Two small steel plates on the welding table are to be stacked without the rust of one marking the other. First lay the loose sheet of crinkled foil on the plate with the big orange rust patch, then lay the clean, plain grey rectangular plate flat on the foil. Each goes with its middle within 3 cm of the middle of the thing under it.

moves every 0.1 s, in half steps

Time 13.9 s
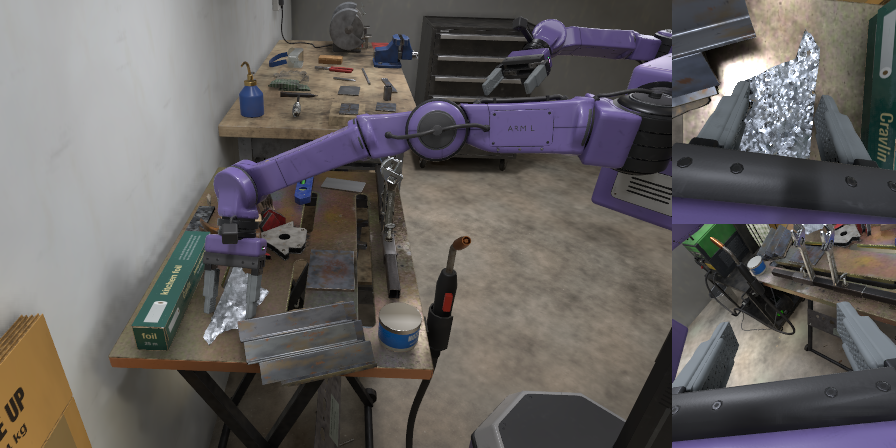C531 R602573531439539431435524572094e719557577 L461641412493587450401500515062e544564434

L500490500
L498480500
L498468500
L496458501
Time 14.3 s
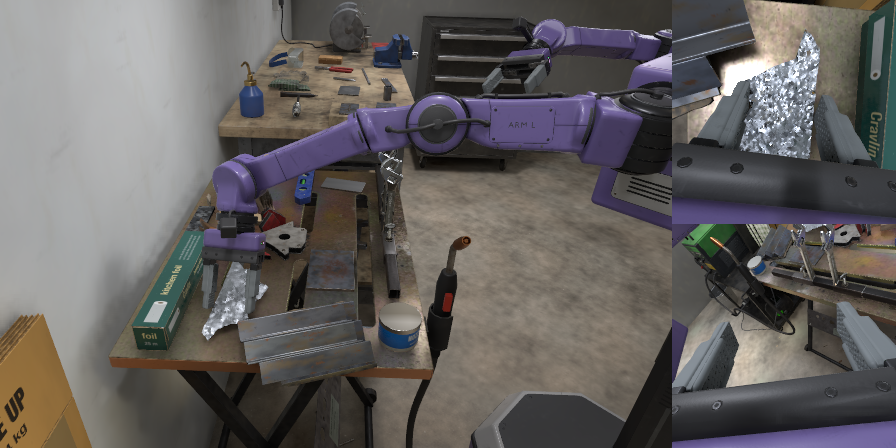C531 R602573531439539431435525572094e719557577 L461637412493587450401500515062e544562434

L496456501
L498460500
L500474500
hold
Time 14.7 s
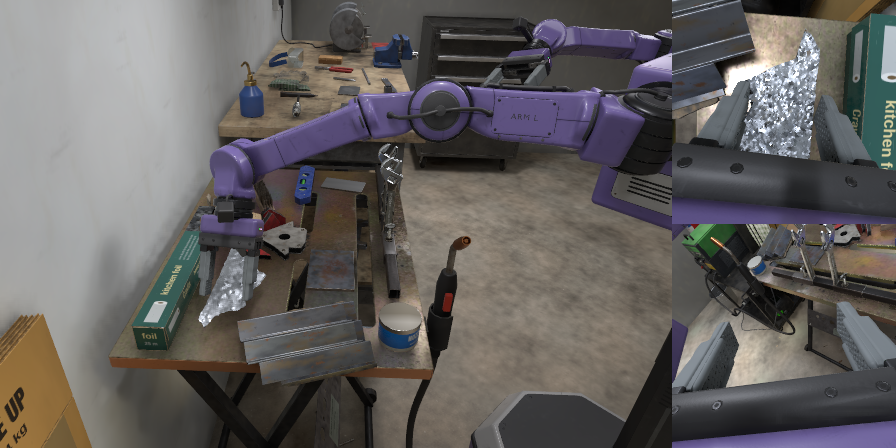C531 R602573531439539431435524572094e719557577 L460632412493587451401500515062e544557434

hold
hold
L517486513
L538472527
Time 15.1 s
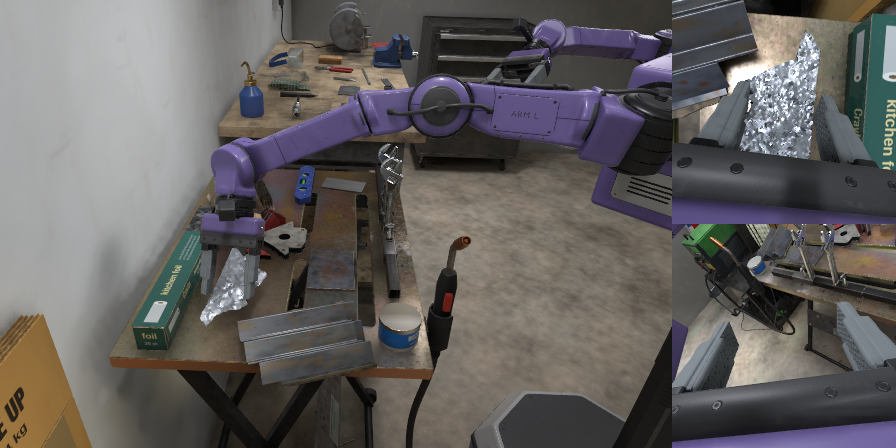C531 R602573530439539431435525572094e719557577 L462631413493587451401500515062e544555435

L569462547
L594466561
L612476569500500500500
L618490570500502500500
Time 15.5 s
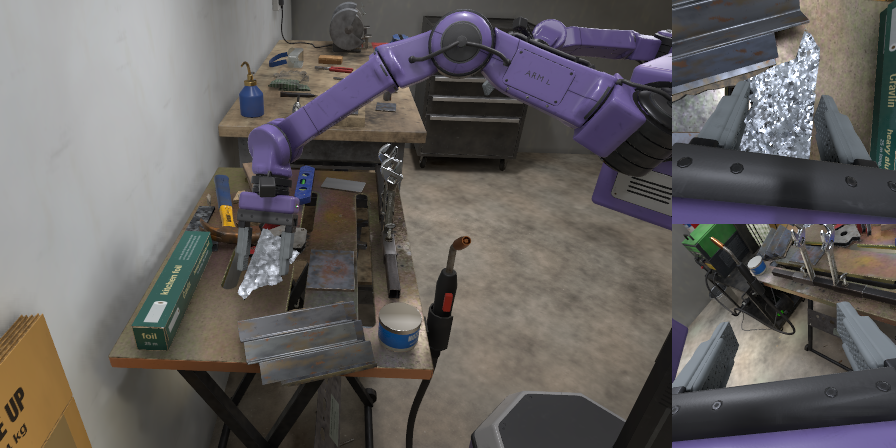C531 R602573531439539431435525572094e719557577 L477625423492587451401500516062e551535444

L616502568
L611516567
L596532560
L577548550
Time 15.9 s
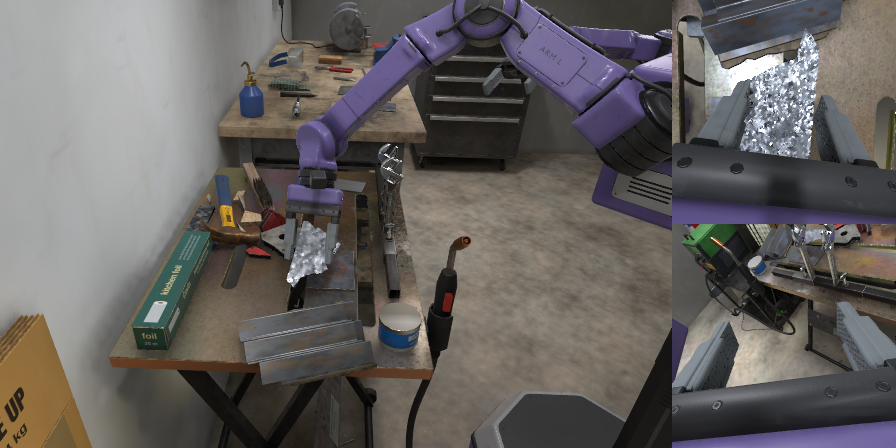C531 R602573531439539431435525572094e719557577 L495628434491587451401499516062e561524454

L552558534
L531560520
L514552507
L505538503
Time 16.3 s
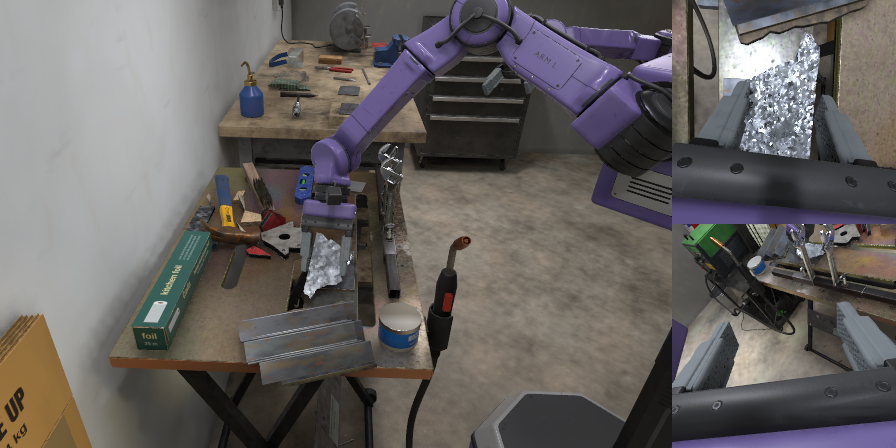C531 R602573531439539431435525572094e719557577 L501638437492587450401500516062e562528459

L502522502
hold
hold
hold
hold
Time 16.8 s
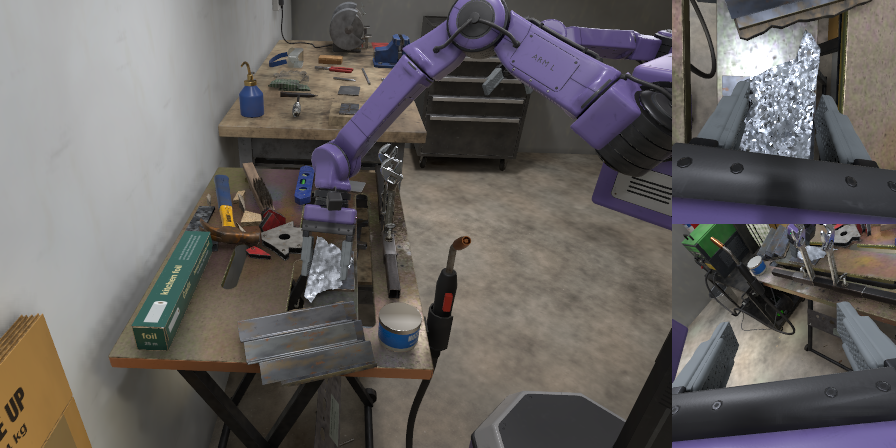C531 R602573531439539431435524572094e719557577 L501640438492587451401500516062e561529460

L498502500500500500520
hold
hold
hold
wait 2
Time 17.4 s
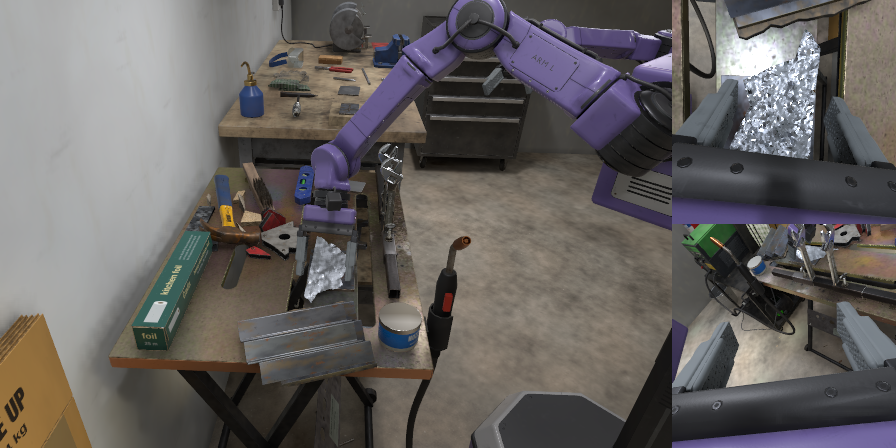C531 R602573531439539431435524572094e719557577 L501640438492587451401500516082e561530460

L499478515500500502500
L494458532500502502500
L490442561500512502500
L486442582500524500500
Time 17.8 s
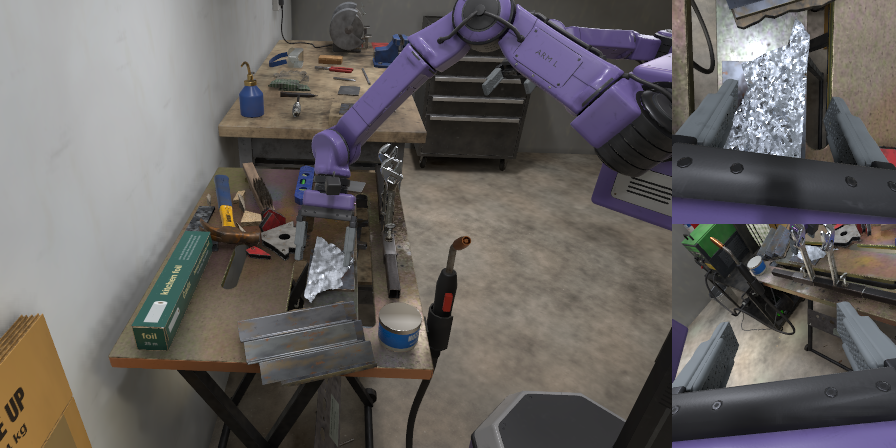C531 R602573530439539431435524572094e719557577 L500633444489587451402499520082e564527461

L483452597500536500500
L482466602498544500500
L481478598498548500500
L482486595498548500500e524502528
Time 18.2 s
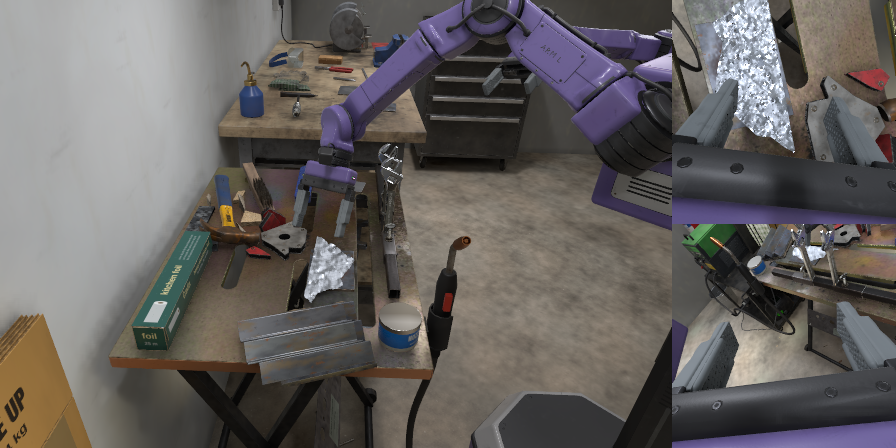C531 R602573531439539431435525572094e719557577 L496627461477586455410499544082e568524464

L486490591500548500500e521504524
L487492586500548500500
L487494586500548502500
L488494584500548502500
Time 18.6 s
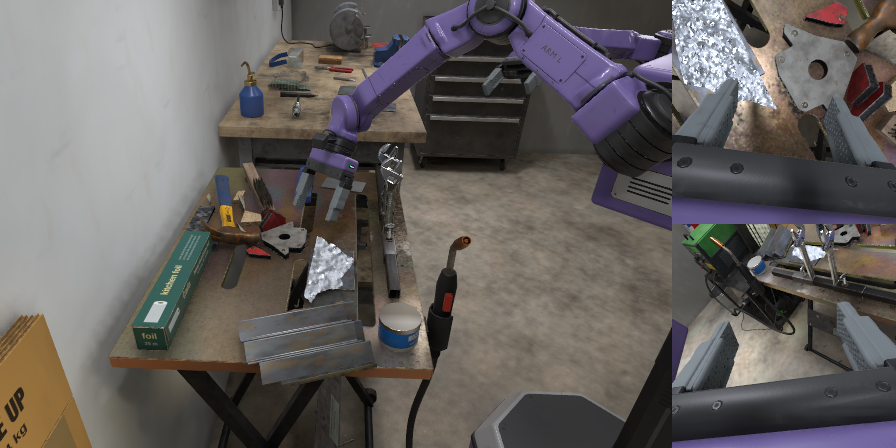C531 R602573531439539431435524572094e719558577 L494626477465586463427499568082e572525468

L492496583500548502500
L496498582500548500500
L501498584500548500500
L502500583500548500500
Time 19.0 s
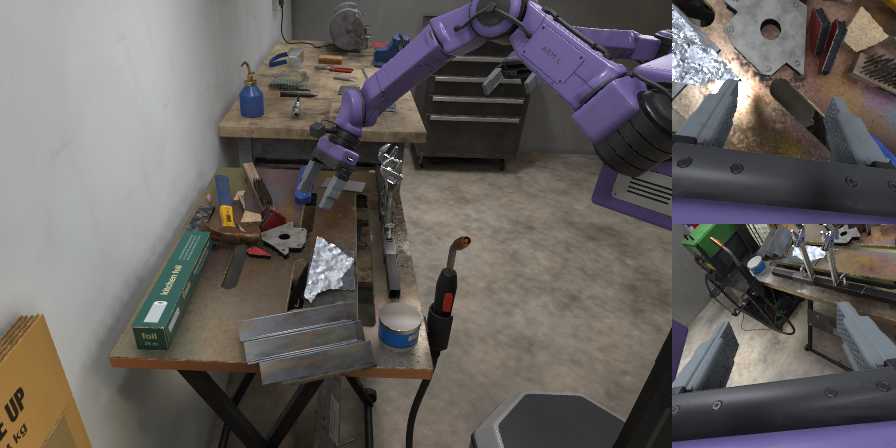C531 R602573531439539431435524572094e719558577 L494625491456586474449500586082e573526470

L507500584500548500500
L509502584500548502500
L513504585500548502500
L517506586500548500500
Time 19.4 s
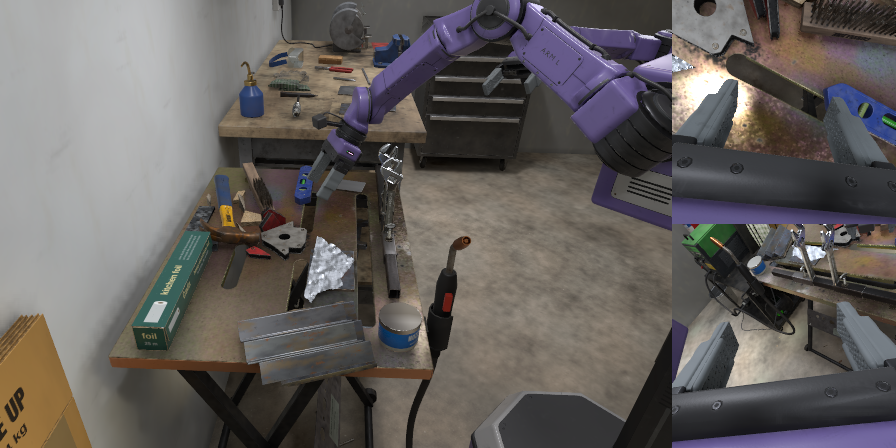C531 R602573531439539431435524572094e719558577 L495626506450585487476500597082e574526472

L520506588500548500500
L524508589500548500500
L527512593500548502500
L532514596500546500500
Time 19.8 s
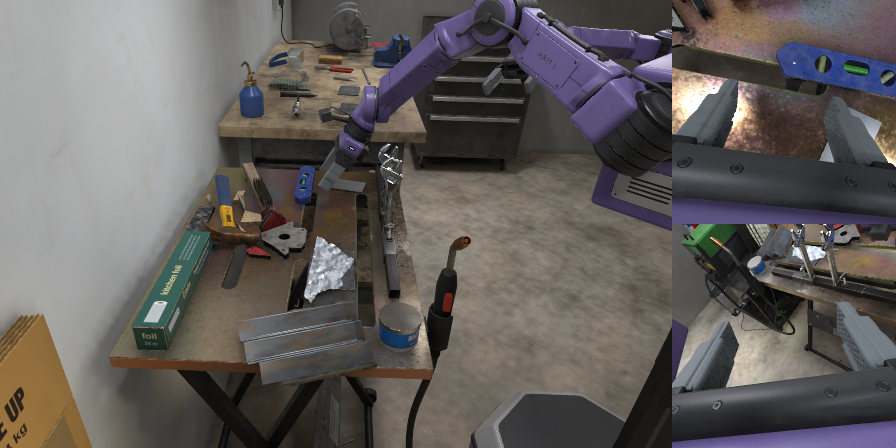C531 R602573531439539431435524572094e719558577 L499627521448585502504500600082e575528473

L535520601502544500500
L536526599500538500500
L534530587500526500500
L533532573
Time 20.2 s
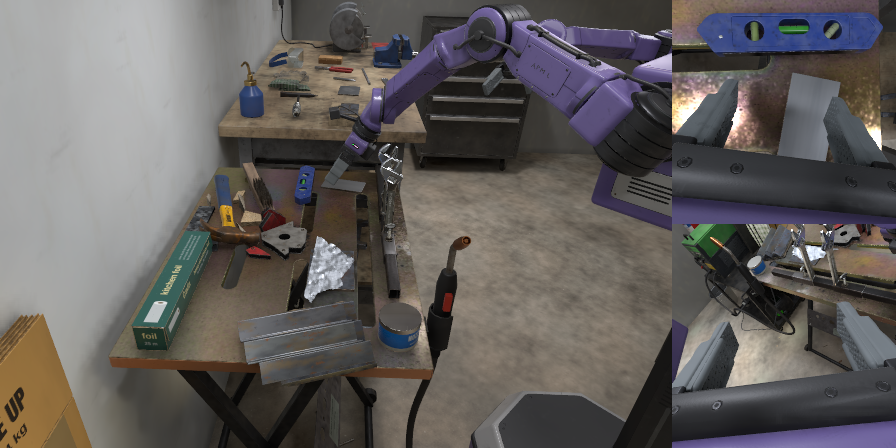C531 R602573531439539431435524572094e719558577 L505631536449586512524501597082e574535476

L527532554502504500500
L522528538
L512518520
L506510507
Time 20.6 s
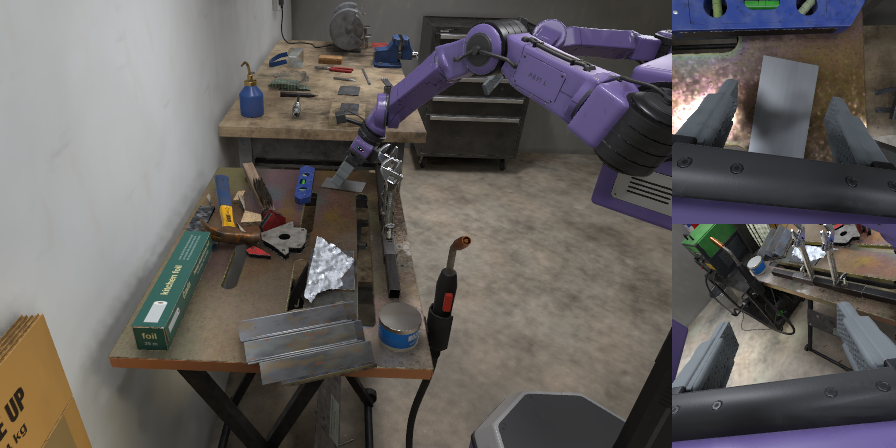C531 R602573531439539431435524572094e719558577 L509636544450586513525500597082e576541480

hold
hold
hold
L500508502
L500518502
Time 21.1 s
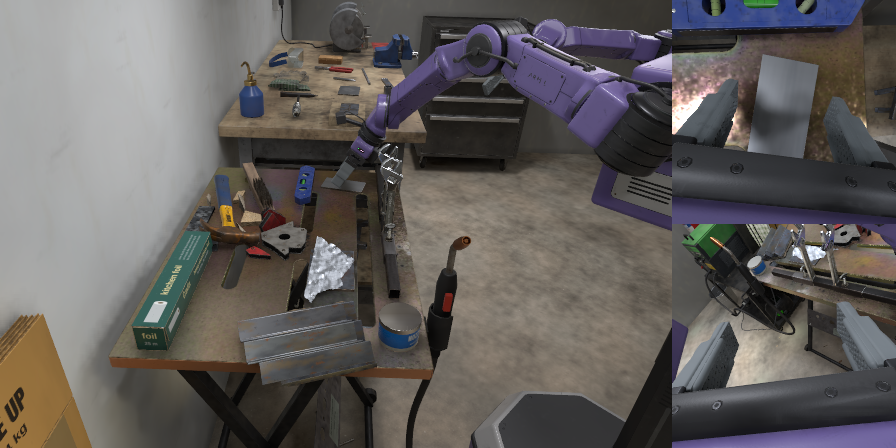C531 R602573531439539431435524572094e719558577 L509637544450585513525500597082e576542480

L500522502
L498520502
L498514502
L500510500
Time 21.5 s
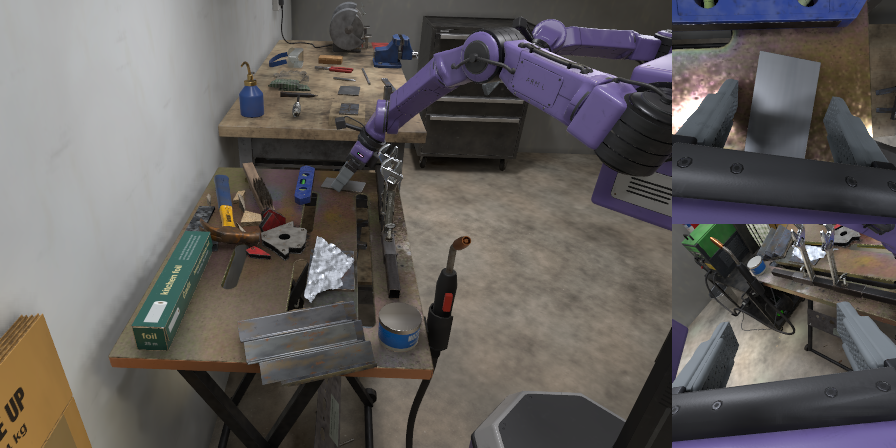C531 R602573531439539431435525572094e719558577 L509640544450586513525500597082e575545480

hold
hold
L500500500500500500460
L500500500500500500460
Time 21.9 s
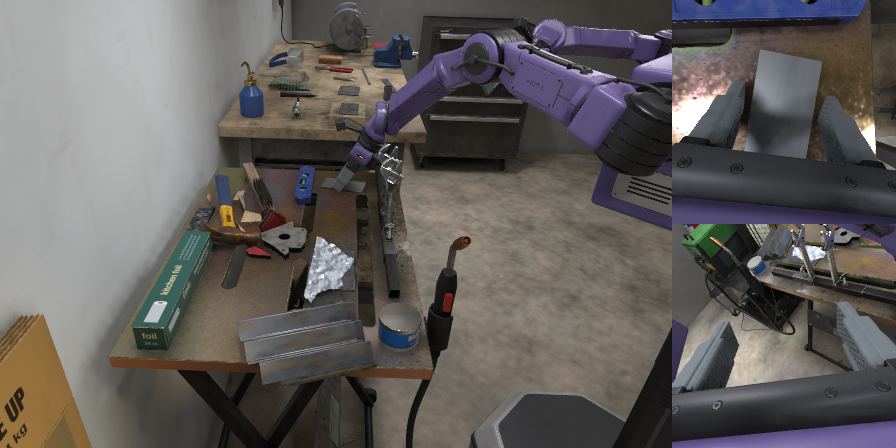C531 R602573531439539431435524572094e719558577 L509641544450586513525500597059e575545481

L500500500500500500460
L500500500500500500490
L500496500500500500490
L500480500500500500490
L500462500
L500444500
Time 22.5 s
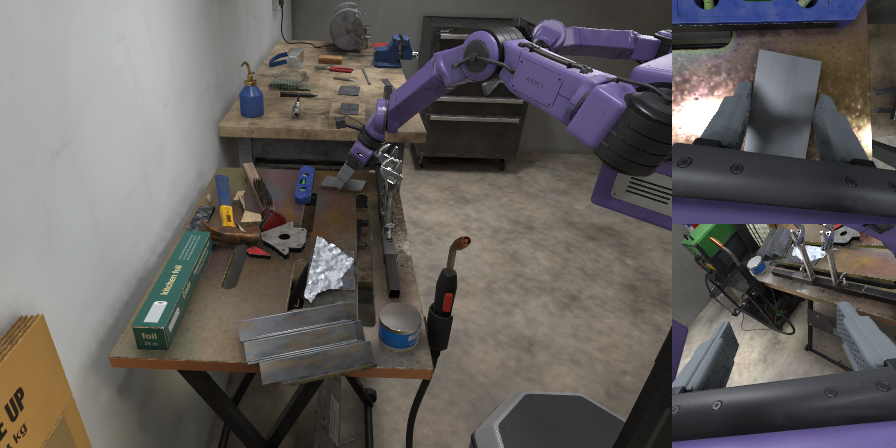C531 R602573531439539431435525572094e719558577 L509638545450586513525500597059e576543480

L504442497
L502456500
hold
hold
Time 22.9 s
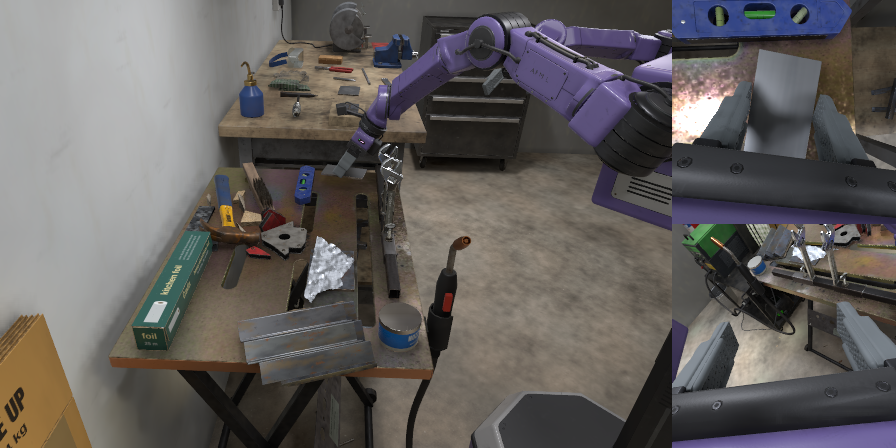C531 R602573531439539431435524572094e719558577 L509631544450586513525500597059e576538479

hold
hold
L496484478
L489470455500498500500
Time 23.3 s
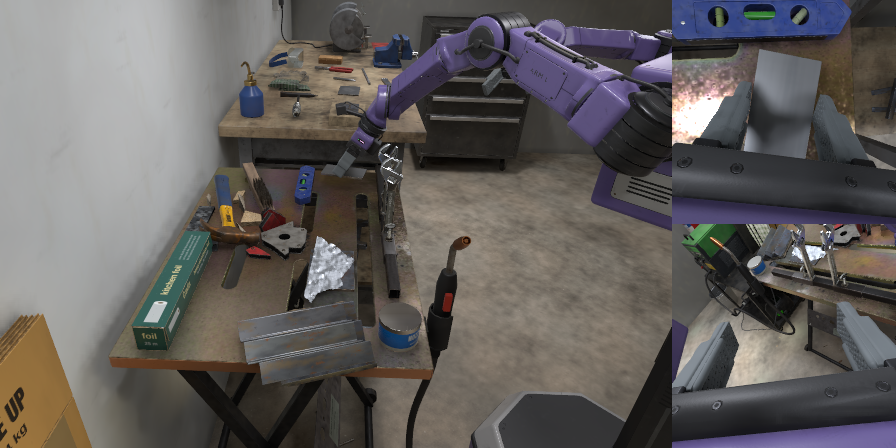C531 R602573531439539431435525572094e719558577 L509631544450586513525500597059e576537478

L477458427500488500500
L472456410500474500500
L468462404500462500500
L469468406500456500500
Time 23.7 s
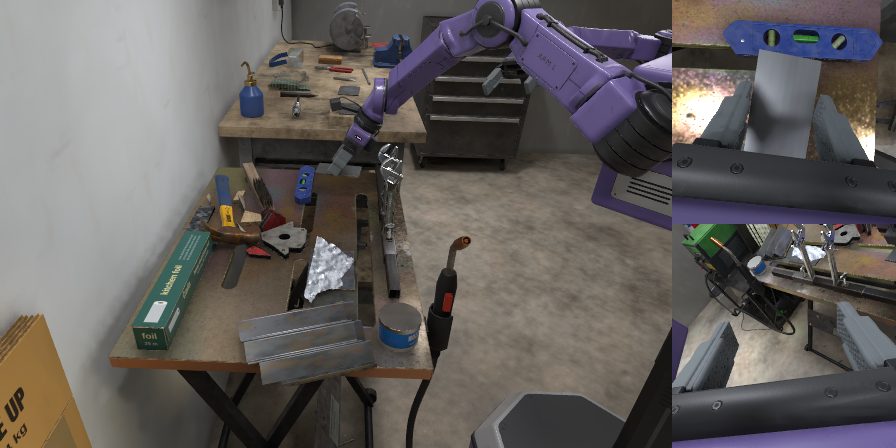C531 R602573530439539431435525572094e719558577 L504624530449585508514499599059e576528474

L470476412498452500500
L469482416498452500500
L472488420500452500500
L472492422500452500500
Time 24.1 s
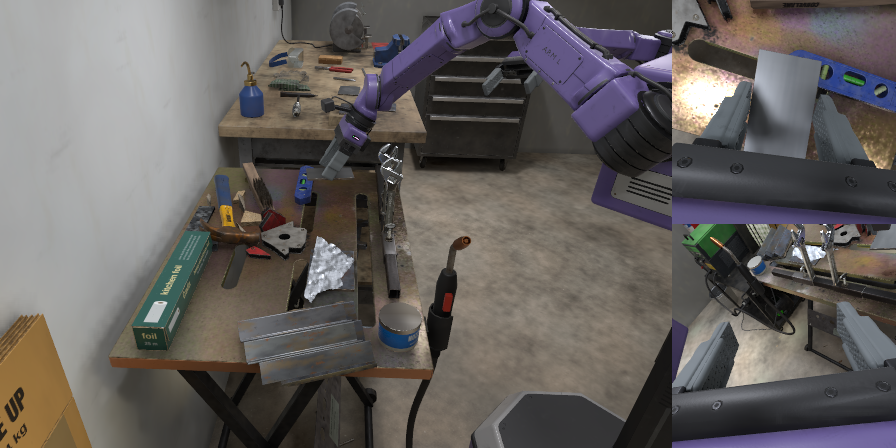C531 R602573531439539431435525572094e719558577 L499621516449586493486500599059e576525472

L476494423500452500500
L481496426500452500500
L485498427500452500500
L489500427498452500500
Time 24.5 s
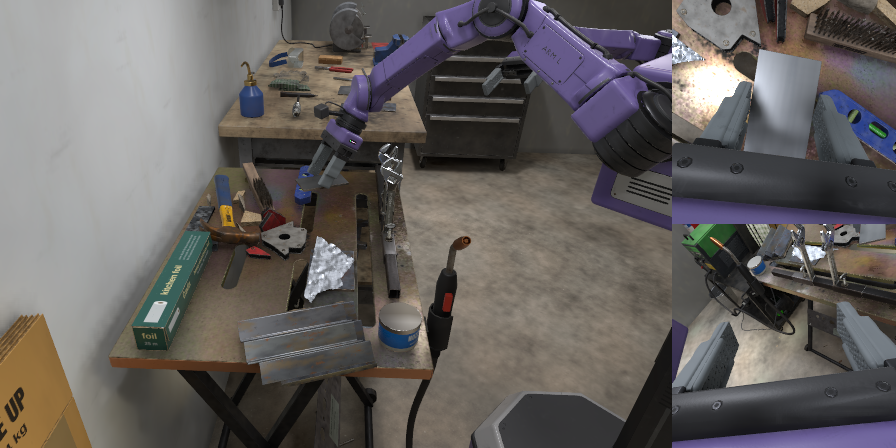C531 R602573531439539431435525572094e719558577 L495620503453586479458499591059e575525471

L493502426498452500500
L497504425500452500500
L501506424500452500500
L505508425500452500500
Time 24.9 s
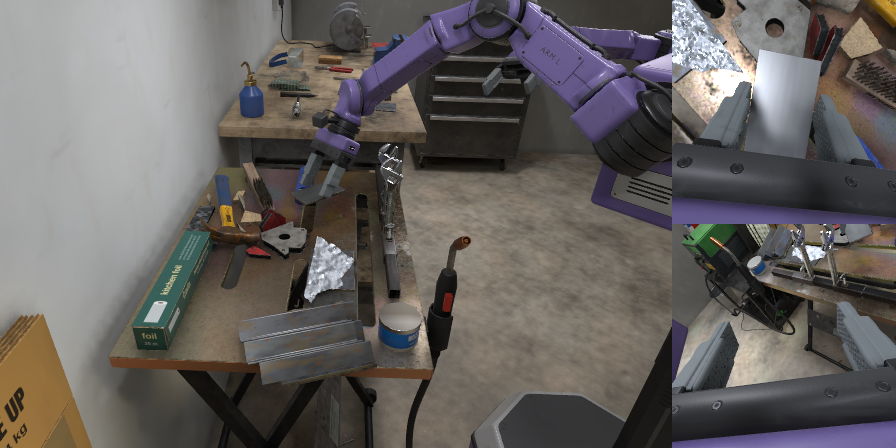C531 R602573531439539431435525572094e719558577 L494621490461586466434500575059e573526470

L510510427500452500500
L512512428500452500500
L516514425500452500500
L518516425500452500500
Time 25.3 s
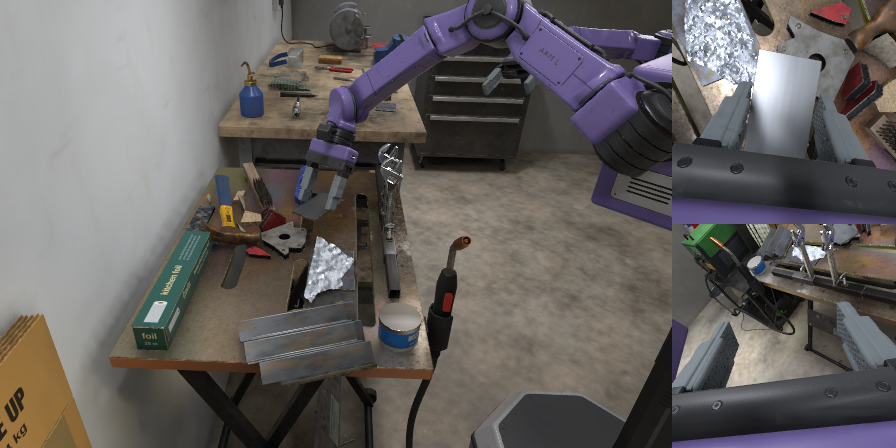C531 R602573531439539431435525572094e719558577 L496623477472586457415499553059e571527469

L521518422500452500500
L521518420500452500500
L522520416500452498500
L523522412500454498500
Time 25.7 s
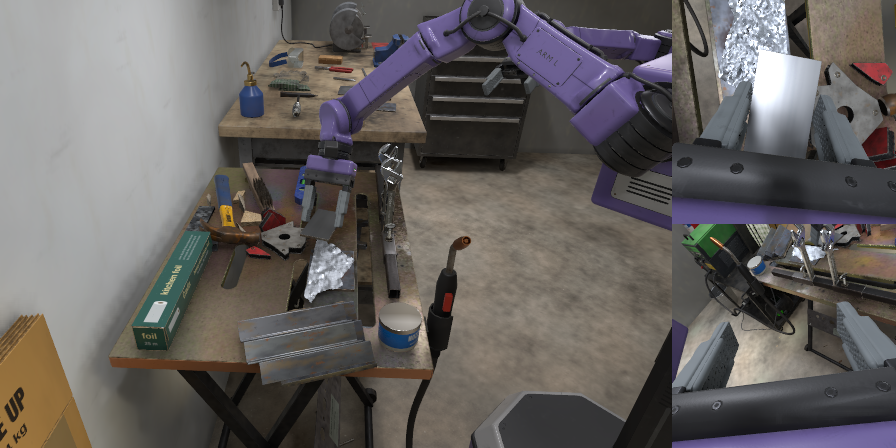C531 R602573531439539431435525572094e719558577 L499627463486586451403500526059e568527466

L521526412500460500500
L519530414498470500500
L512534430498482500500
L508536449
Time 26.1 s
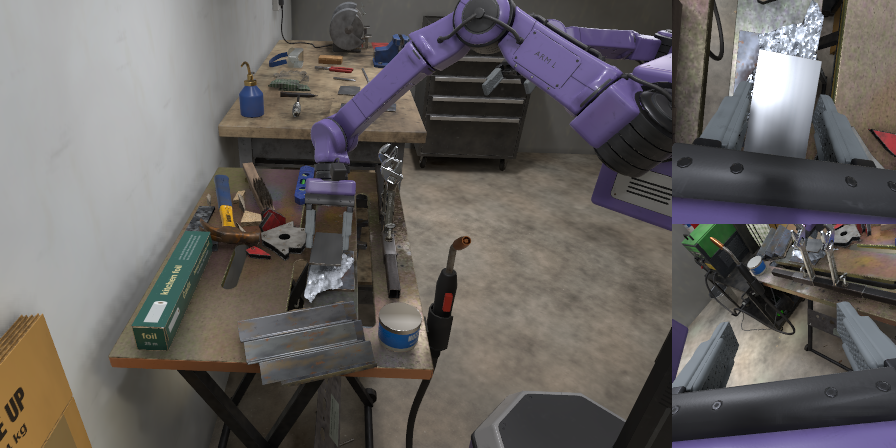C531 R602573530439539431435525572094e719558577 L502632449497586449400500506059e564528463

L502534471500498500500
L501528485
L501516496
hold
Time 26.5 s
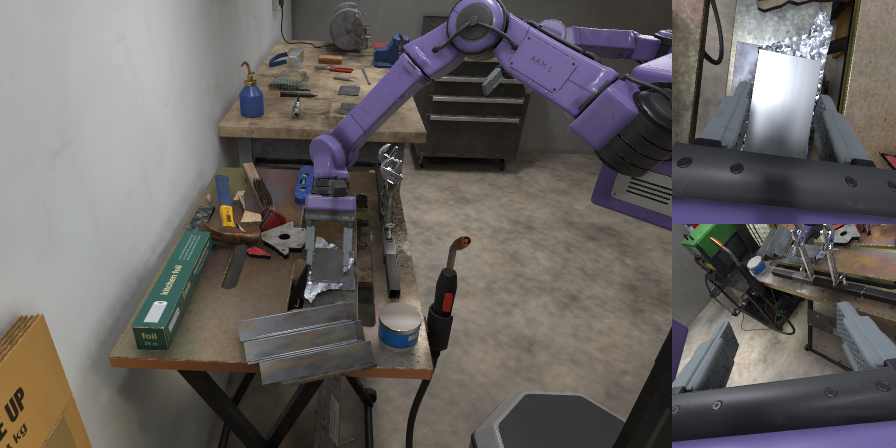C531 R602573531439539431435525572094e719558577 L503638445497586448400500505059e562531462

hold
hold
hold
L500500500500500500524
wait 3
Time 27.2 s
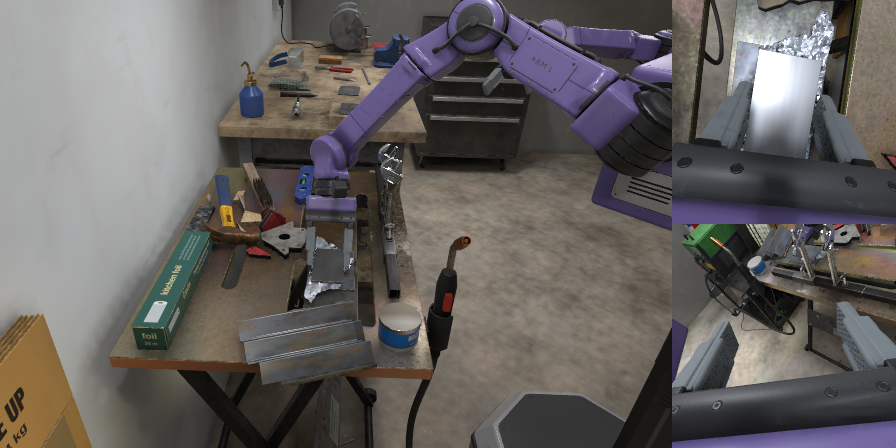C531 R602573531439539431435524572094e719558577 L503638445497586448400500505059e562531462

hold
hold
hold
L500500500
L500486500
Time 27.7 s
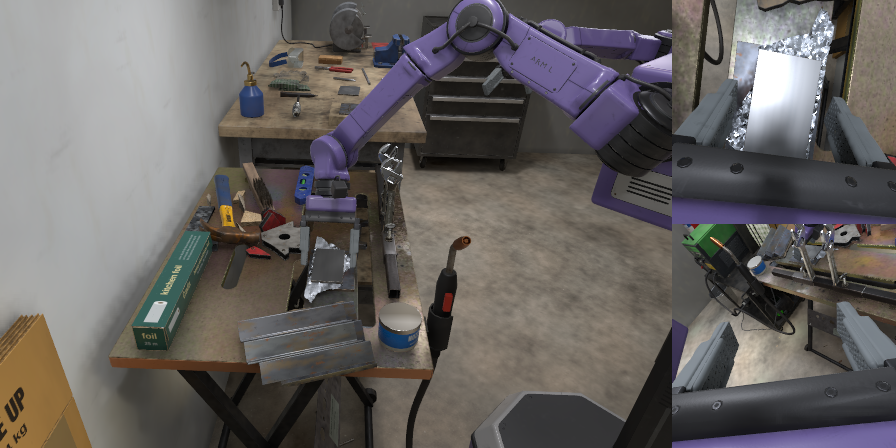C531 R602573531439539431435525572094e719558577 L503638445497586448400500505083e562531462

L500464500
L502432500
L508406500e535438493
L515392501
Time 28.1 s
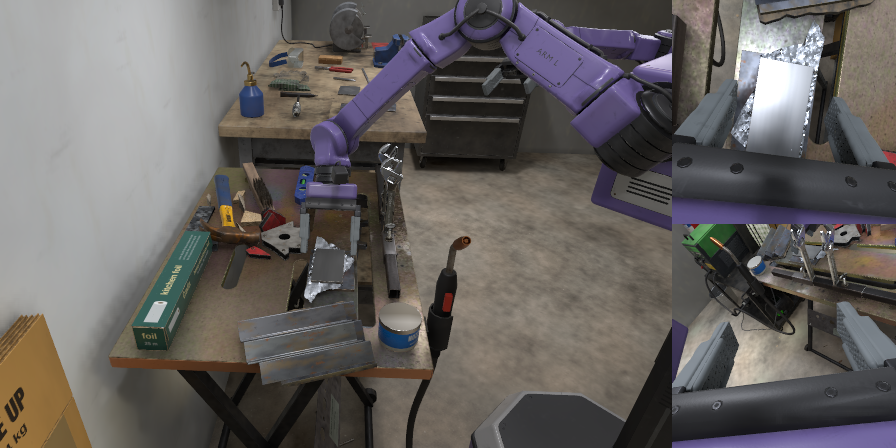C531 R602573531439539431435525572094e719558577 L503629445497586449400500506083e565525461

L519392502
L519402502
L517416503
L515438501
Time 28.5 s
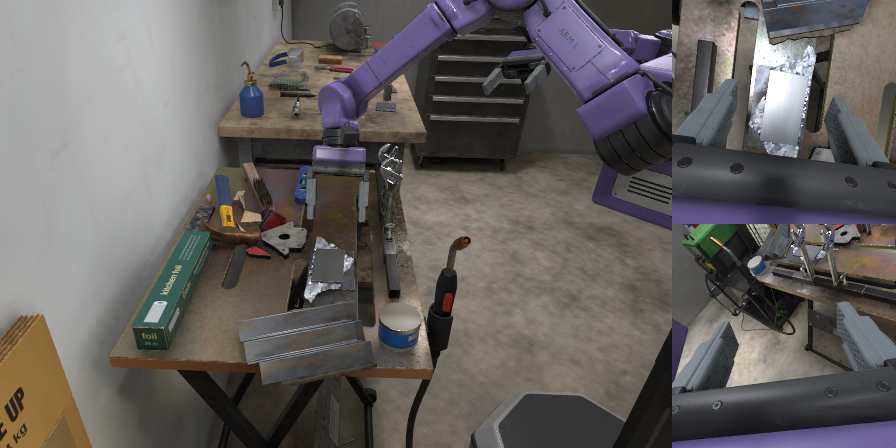C531 R602573531439539431435525572094e719557577 L506611445497586449400500506083e573513459

L508466500
hold
L500498500
hold
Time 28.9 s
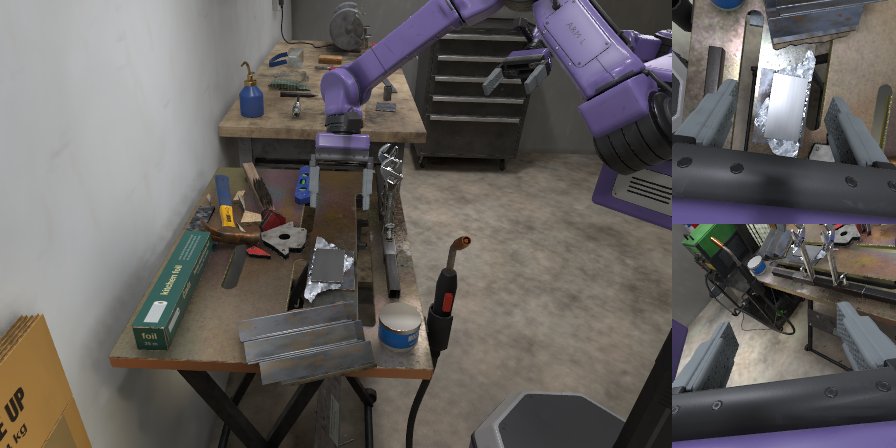C531 R602573531439539431435525572094e719557577 L507607445497586449400500505083e575511458

hold
hold
hold
hold
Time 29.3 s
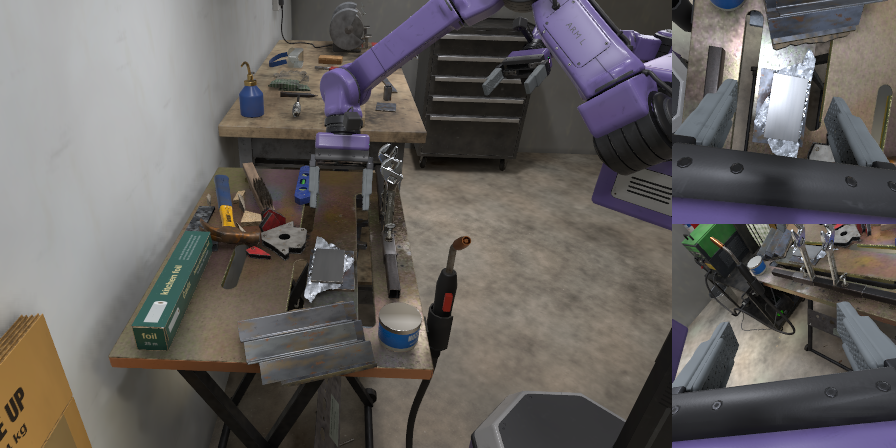C531 R602573531439539431435524572094e719557577 L507607445497586448400500505083e575511458

hold
hold
hold
hold
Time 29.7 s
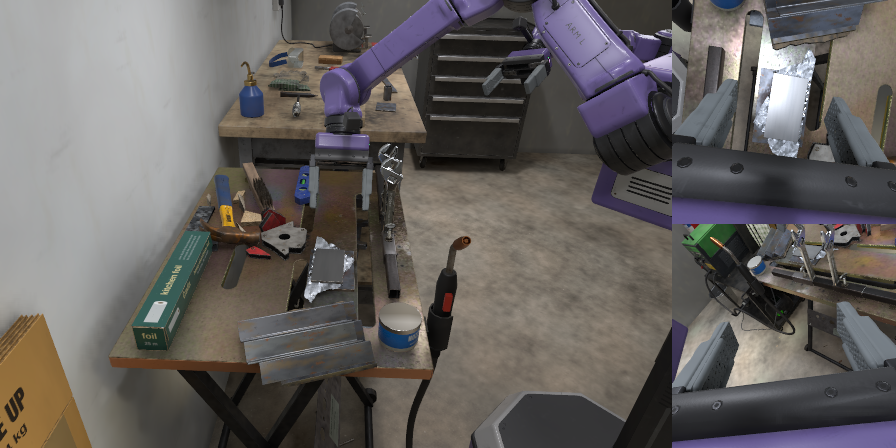C531 R602573531439539431435524572094e719557577 L507607445497586448400500505083e575511458

done
